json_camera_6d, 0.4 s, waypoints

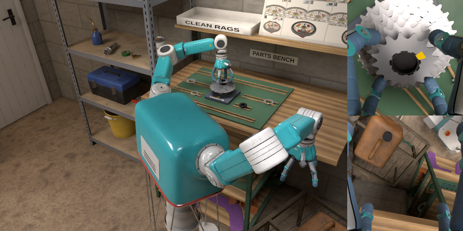R 437 193 1145, 7 83 55, -44 -47 77, 126, tips 0 -73 123, 72 0 123, 0 72 123, -72 0 123. L 271 -195 1809, 12 89 45, -43 45 -78, 71, tips 0 42 123, 42 0 123, 0 -43 123, -43 0 123. Base. Camera 1824, -7 -83 -55
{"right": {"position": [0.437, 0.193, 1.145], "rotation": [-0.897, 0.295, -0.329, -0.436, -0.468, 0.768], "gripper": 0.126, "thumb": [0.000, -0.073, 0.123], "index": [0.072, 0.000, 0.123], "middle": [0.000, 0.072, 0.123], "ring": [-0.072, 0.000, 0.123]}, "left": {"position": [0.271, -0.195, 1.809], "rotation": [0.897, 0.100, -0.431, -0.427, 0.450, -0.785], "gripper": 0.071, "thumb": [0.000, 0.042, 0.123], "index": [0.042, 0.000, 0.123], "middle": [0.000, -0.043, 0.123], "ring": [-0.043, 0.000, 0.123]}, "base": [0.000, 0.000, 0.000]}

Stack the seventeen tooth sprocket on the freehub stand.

{"right": {"position": [0.438, 0.193, 1.145], "rotation": [-0.897, 0.296, -0.329, -0.437, -0.468, 0.768], "gripper": 0.126, "thumb": [0.000, -0.073, 0.123], "index": [0.072, 0.000, 0.123], "middle": [0.000, 0.072, 0.123], "ring": [-0.072, 0.000, 0.123]}, "left": {"position": [0.271, -0.194, 1.809], "rotation": [0.903, 0.146, -0.405, -0.421, 0.497, -0.759], "gripper": 0.056, "thumb": [0.000, 0.041, 0.123], "index": [0.039, 0.000, 0.123], "middle": [0.000, -0.040, 0.123], "ring": [-0.040, 0.000, 0.123]}, "base": [0.000, 0.000, 0.000]}
